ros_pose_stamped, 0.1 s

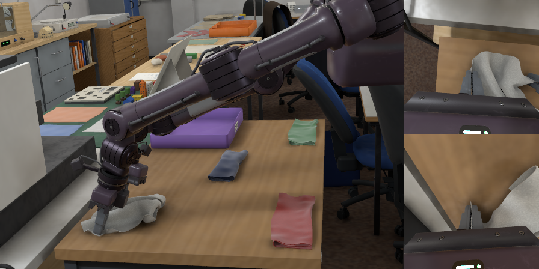R 679 -16 16, 27 16 -95, -93 29 -22, 3. L 689 115 16, 35 -3 -94, -10 -99 0, 2. Base. Camera 275 1360 618, 12 -95 -29, -99 -10 -7
right_pose: {position: {x: 0.6787, y: -0.0164, z: 0.0160}, orientation: {x: -0.595, y: 0.787, z: -0.019, w: 0.160}}
right_gripper: {position: 0.0028}
left_pose: {position: {x: 0.6888, y: 0.1146, z: 0.0160}, orientation: {x: 0.983, y: -0.050, z: 0.178, w: 0.007}}
left_gripper: {position: 0.0021}
base: {forward: 0.0000, left: 0.0000, turn_left: 0.000}

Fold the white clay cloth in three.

right_pose: {position: {x: 0.6779, y: -0.0166, z: 0.0184}, orientation: {x: -0.599, y: 0.784, z: -0.021, w: 0.163}}
right_gripper: {position: 0.0054}
left_pose: {position: {x: 0.6865, y: 0.1127, z: 0.0153}, orientation: {x: 0.983, y: -0.051, z: 0.175, w: 0.008}}
left_gripper: {position: 0.0000}
base: {forward: -0.0001, left: -0.0002, turn_left: 0.000}
